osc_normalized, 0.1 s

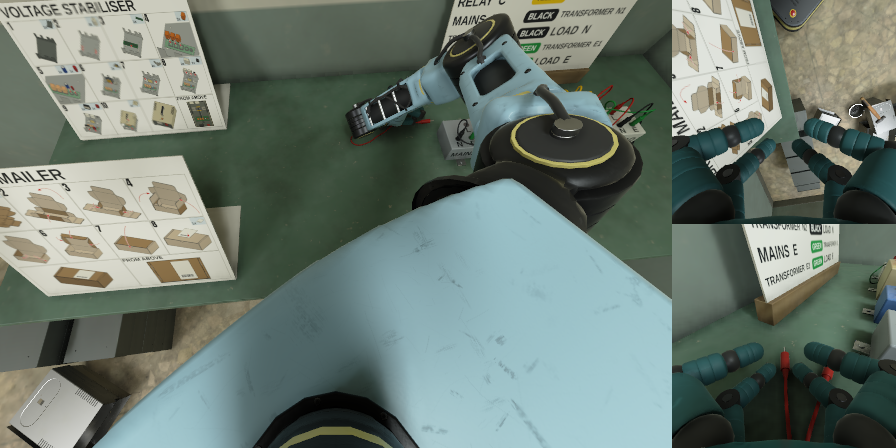R 419 -609 37, -2 -96 -29, -100 3 0, 33, tips 19 -24 109, 19 24 109, -19 17 131, -19 -17 131. L 459 330 326, 0 0 -100, -67 74 0, 32, tips 19 24 109, 19 -24 109, -19 -17 131, -19 17 131. Base. Head -40 68. Camera 97 -37 596, 29 -25 -93, -64 -76 0

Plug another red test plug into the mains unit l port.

[0.000, -0.001, -0.002, 0.000, 0.000, 0.000, 0.42, 0.000, 0.000, 0.000, 0.000, 0.000, 0.000, 0.000, 0.000, 0.000, 0.000, 0.000, 0.000, 0.000, 0.000, 0.000, 0.000, 0.000, 0.000, 0.43, 0.000, 0.000, 0.000, 0.000, 0.000, 0.000, 0.000, 0.000, 0.000, 0.000, 0.000, 0.000, 0.000, 0.000, 0.000, 0.000, 0.000]
